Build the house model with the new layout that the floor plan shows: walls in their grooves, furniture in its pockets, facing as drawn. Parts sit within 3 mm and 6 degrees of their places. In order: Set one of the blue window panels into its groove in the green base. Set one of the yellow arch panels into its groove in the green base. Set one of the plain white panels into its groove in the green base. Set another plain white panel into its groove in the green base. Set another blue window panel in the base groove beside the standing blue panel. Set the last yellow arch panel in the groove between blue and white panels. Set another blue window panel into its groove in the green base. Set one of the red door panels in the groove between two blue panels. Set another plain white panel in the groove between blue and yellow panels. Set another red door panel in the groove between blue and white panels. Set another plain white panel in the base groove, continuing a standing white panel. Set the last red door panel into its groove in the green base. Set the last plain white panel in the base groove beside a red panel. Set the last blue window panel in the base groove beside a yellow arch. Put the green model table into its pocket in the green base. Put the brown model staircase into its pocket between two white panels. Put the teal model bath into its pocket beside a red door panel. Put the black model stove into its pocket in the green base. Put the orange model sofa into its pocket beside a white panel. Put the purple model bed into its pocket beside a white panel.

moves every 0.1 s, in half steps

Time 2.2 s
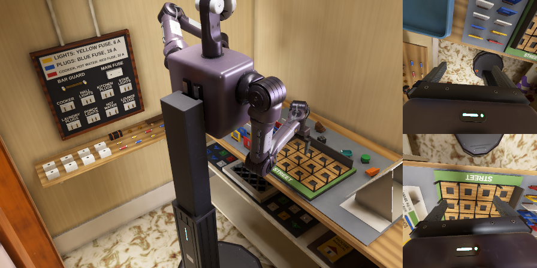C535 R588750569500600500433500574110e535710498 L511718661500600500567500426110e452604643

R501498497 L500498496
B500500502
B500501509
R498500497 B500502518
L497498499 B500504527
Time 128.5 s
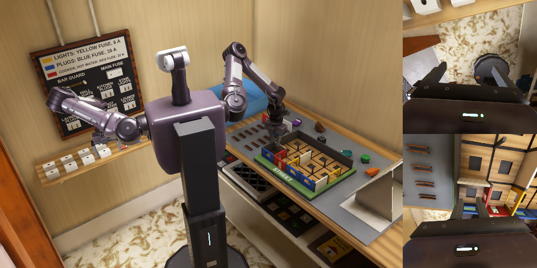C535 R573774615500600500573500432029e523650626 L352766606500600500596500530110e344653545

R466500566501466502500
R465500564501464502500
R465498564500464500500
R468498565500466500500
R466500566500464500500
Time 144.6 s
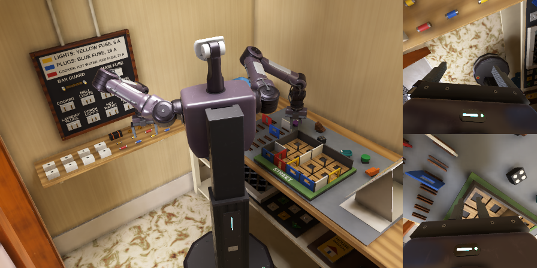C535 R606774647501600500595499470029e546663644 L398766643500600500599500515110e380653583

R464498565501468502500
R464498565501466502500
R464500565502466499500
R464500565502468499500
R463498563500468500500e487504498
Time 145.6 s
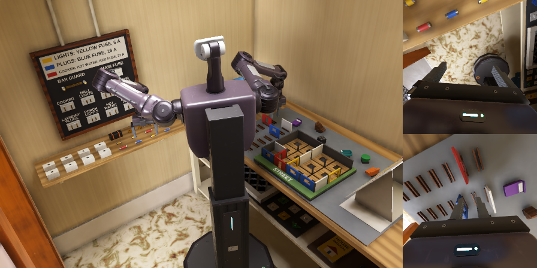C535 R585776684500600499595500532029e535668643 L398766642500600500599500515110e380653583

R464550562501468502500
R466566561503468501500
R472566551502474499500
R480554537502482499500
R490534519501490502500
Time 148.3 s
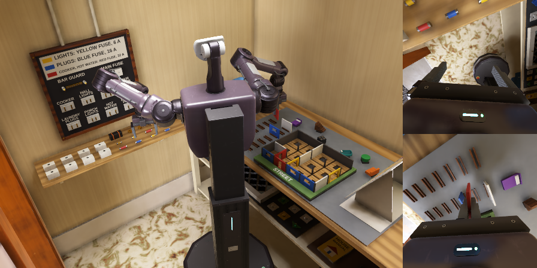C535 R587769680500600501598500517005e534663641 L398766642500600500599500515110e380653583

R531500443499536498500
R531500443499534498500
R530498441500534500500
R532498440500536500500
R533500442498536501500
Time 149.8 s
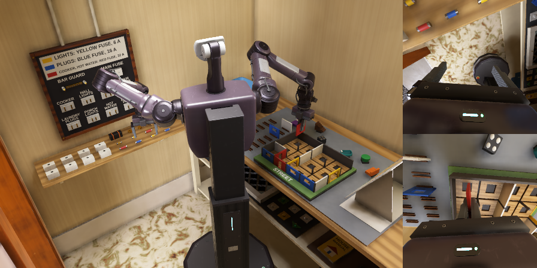C535 R613768632494600495566500425005e556657642 L398766643500600500599500515110e380653583

R523498459498524504500
R515502473499516503500
R506506487498508501500
R502510496
R501514497
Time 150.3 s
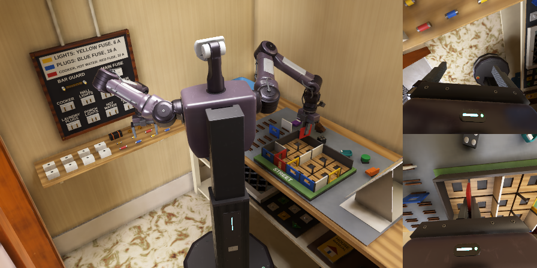C535 R616770626492599494555499417005e563657642 L398766642500600500599500515110e380653583

R501512497
R501506497
hold
hold
R500510500
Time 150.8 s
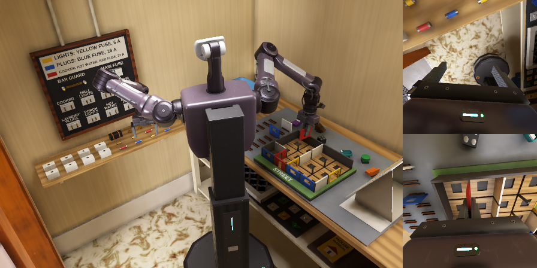C535 R617772626492599494555499417005e564659642 L398766642500600500599500515110e380653583

R502518503
R506512503
R505508501502500499500
R501526497508500493500
R497548495510500485500e492522507
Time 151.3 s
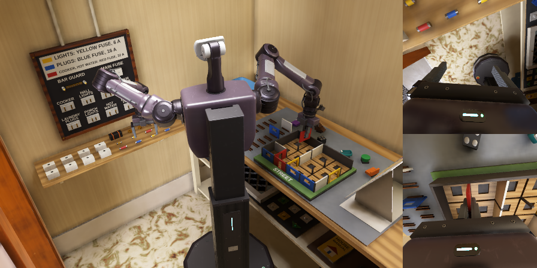C535 R617777627494600496555500417005e565662643 L398766642500600500599500515110e380653583

R497560495506500487500e498530508
R498558497504500495500e509540508
R500538496e512528505
R501514497
R499500498
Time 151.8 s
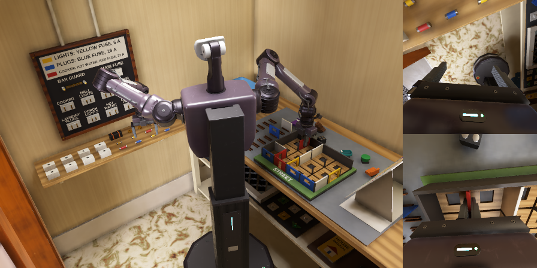C535 R617789627500600500555500416005e566668645 L398766643500600500599500515110e380653583

R497498502
R496498505
R494498506
hold
R497502502
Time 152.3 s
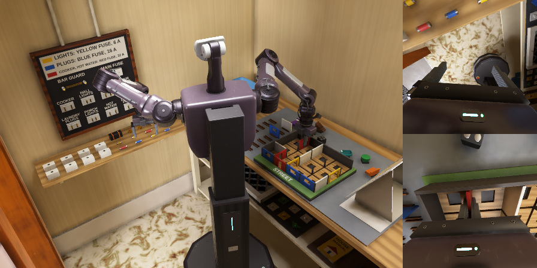C535 R616789627500600499555499416005e565668645 L398766643500600500599500515110e380653583

R499508498
R501512495
R501508495
R501502497500500500500
R501502497
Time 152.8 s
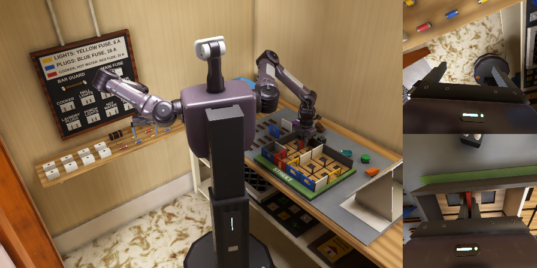C535 R617790627500600500555500416005e566670645 L398766642500600500599500515110e380653583

hold
R501502497500500500524
hold
hold
hold
hold
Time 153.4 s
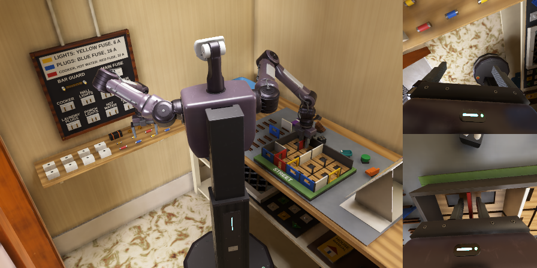C535 R617791627500600500555500416029e566670645 L398766643500600500599500515110e380653583

hold
R501496497
R499488498
R500474500
R501446502500498500500
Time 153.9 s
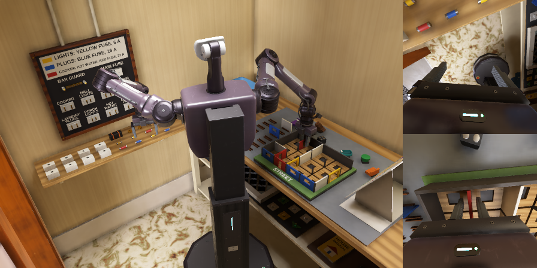C535 R617787627500600500555500417029e565668645 L398766643500600500599500515110e380653583

R498424504500494500500
R495432515500486500500
R493454525500478500500
R492478535500470500500
R491494540500466500500
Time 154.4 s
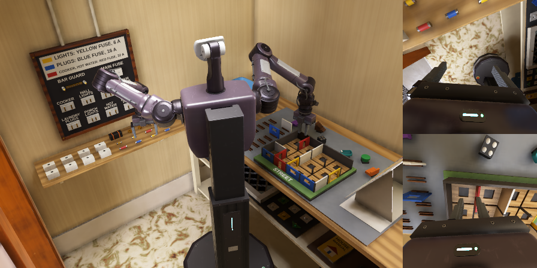C535 R615773634500600500571500429029e557659643 L398766642500600500599500515110e380653583

R491500540500466500500
R491500540501466502500
R491500540501464502500
R491500540500464500500
R491498540500466500500
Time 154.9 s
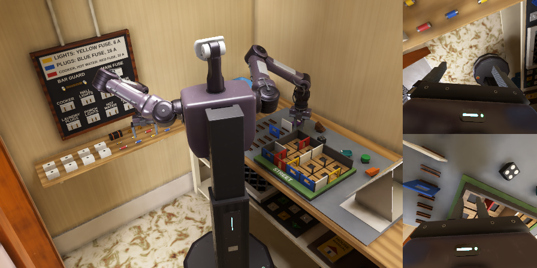C535 R612774646500600500590500457029e552662644 L398766642500600500599500515110e380653583

R491498540500466500500
R491500540500466500500
R491500540500466500500
R491498540500464500500
R493498539502464499500
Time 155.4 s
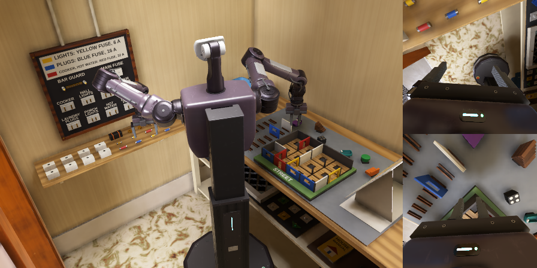C535 R609774657500600499599500490029e548665645 L398766643500600500599500515110e380653583

R491500540503466501500e494506501
R489500541501466502500e498504501
R491498540500466500500
R493500539500466500500
R493504539500466500500
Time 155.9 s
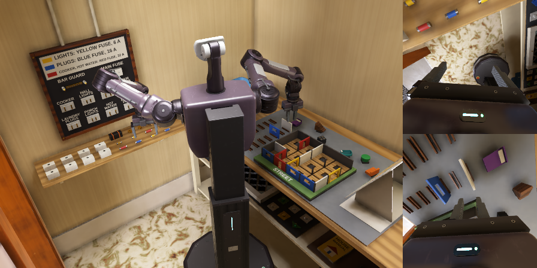C535 R607774669500600500597500523029e547667645 L398766643500600500599500515110e380653583

R491514540500466500500
R491534540500464500500
R492554537500466500500
R493562532503472501500
R494560526503478501500
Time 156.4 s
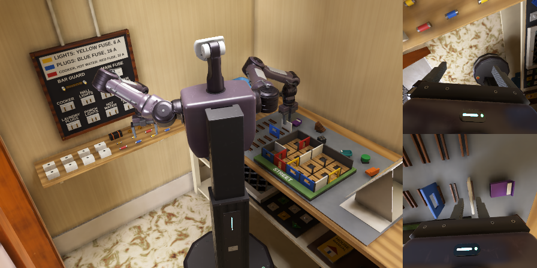C535 R604787680500600500586500551029e549677647 L398766643500600500599500515110e380653583

R499540514500486500500
R499520503
R499506498
hold
hold
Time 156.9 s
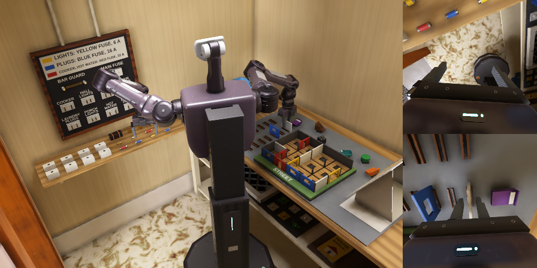C535 R604791681500600500584500555029e551682647 L398766642500600500599500515110e380653583

hold
R501498497500500500471
hold
hold
hold
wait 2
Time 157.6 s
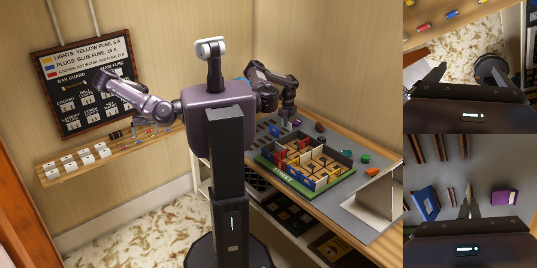C535 R604791681500600499584500555005e550682647 L398766643500600500599500515110e380653583

hold
R501492497
R501480497
R500456493
R499434482
R497420463e470446492
